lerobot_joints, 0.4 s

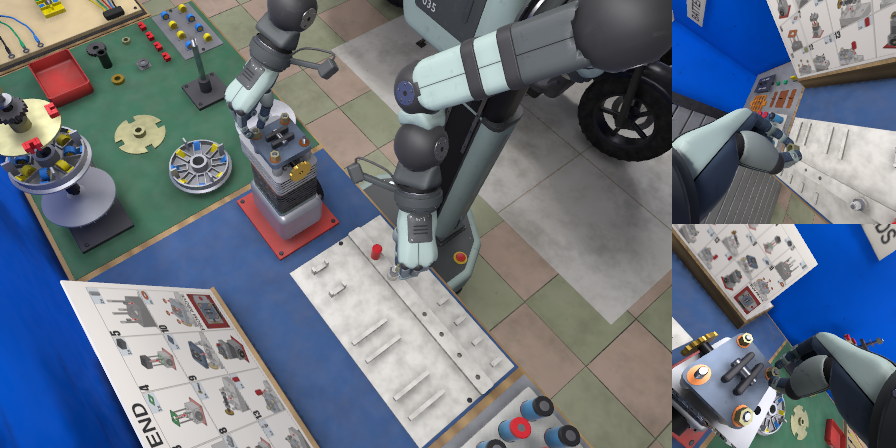R joints 138 7 50 111 47 3 6, 503 -29 263, 0 0 -100, 100 8 0, 4, tips 10 28 104, 14 53 106, 5 38 53, -9 37 47. L joints 138 23 33 125 70 4 52, 447 290 213, 0 0 -100, -52 -85 0, 3, tips 14 -29 104, 14 -49 105, 6 -38 52, -9 -36 47. Torso joints 825. Base. Camera 723 452 880, -31 -37 -88, -80 59 4
{"right_j1.pos": 137.9, "right_j2.pos": 6.6, "right_j3.pos": 50.0, "right_j4.pos": 111.2, "right_j5.pos": 47.3, "right_j6.pos": 3.2, "right_j7.pos": 6.0, "right_grip.pos": 5, "right_thumb_x.pos": 9.8, "right_thumb_y.pos": 28.5, "right_thumb_z.pos": 103.9, "right_index_x.pos": 14.3, "right_index_y.pos": 52.8, "right_index_z.pos": 106.1, "right_middle_x.pos": 5.5, "right_middle_y.pos": 37.5, "right_middle_z.pos": 53.1, "right_ring_x.pos": -8.6, "right_ring_y.pos": 36.6, "right_ring_z.pos": 47.1, "left_j1.pos": 137.7, "left_j2.pos": 23.2, "left_j3.pos": 32.5, "left_j4.pos": 124.9, "left_j5.pos": 70.0, "left_j6.pos": 3.6, "left_j7.pos": 52.3, "left_grip.pos": 3, "left_thumb_x.pos": 13.9, "left_thumb_y.pos": -28.5, "left_thumb_z.pos": 104.3, "left_index_x.pos": 13.7, "left_index_y.pos": -49.2, "left_index_z.pos": 105.2, "left_middle_x.pos": 5.8, "left_middle_y.pos": -38.2, "left_middle_z.pos": 52.4, "left_ring_x.pos": -8.6, "left_ring_y.pos": -35.8, "left_ring_z.pos": 47.2, "t1.pos": 825.3, "forward.pos": 0.0, "left.pos": 0.0, "turn_left.pos": 0.0}

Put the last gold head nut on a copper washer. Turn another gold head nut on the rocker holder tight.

{"right_j1.pos": 139.9, "right_j2.pos": 7.6, "right_j3.pos": 51.4, "right_j4.pos": 110.1, "right_j5.pos": 48.6, "right_j6.pos": -0.2, "right_j7.pos": 4.4, "right_grip.pos": 13, "right_thumb_x.pos": 12.0, "right_thumb_y.pos": 22.7, "right_thumb_z.pos": 104.5, "right_index_x.pos": 12.9, "right_index_y.pos": 55.4, "right_index_z.pos": 105.2, "right_middle_x.pos": 5.5, "right_middle_y.pos": 35.5, "right_middle_z.pos": 57.1, "right_ring_x.pos": -8.6, "right_ring_y.pos": 34.6, "right_ring_z.pos": 52.1, "left_j1.pos": 137.9, "left_j2.pos": 23.2, "left_j3.pos": 32.6, "left_j4.pos": 124.8, "left_j5.pos": 70.0, "left_j6.pos": 3.3, "left_j7.pos": 52.0, "left_grip.pos": 0, "left_thumb_x.pos": 14.6, "left_thumb_y.pos": -40.2, "left_thumb_z.pos": 100.1, "left_index_x.pos": 15.2, "left_index_y.pos": -38.7, "left_index_z.pos": 101.4, "left_middle_x.pos": 5.8, "left_middle_y.pos": -37.7, "left_middle_z.pos": 52.8, "left_ring_x.pos": -8.6, "left_ring_y.pos": -35.8, "left_ring_z.pos": 47.2, "t1.pos": 823.6, "forward.pos": 0.0, "left.pos": 0.1, "turn_left.pos": 0.0}
